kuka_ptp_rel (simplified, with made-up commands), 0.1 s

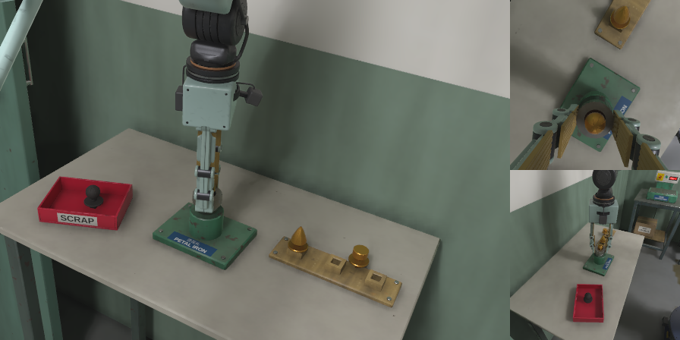R joints -12 45 96 0 38 -101, 835 165 115, 0 0 -100, -92 -39 0, 55. Torso joints 162. Camera 74 -277 713, 77 35 -53, 46 -88 8

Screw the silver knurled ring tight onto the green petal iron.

PTP_REL {A1 0.06, A2 0.10, A3 -0.06, A4 0.00, A5 0.01, A6 8.48}
GRIP(45.5)
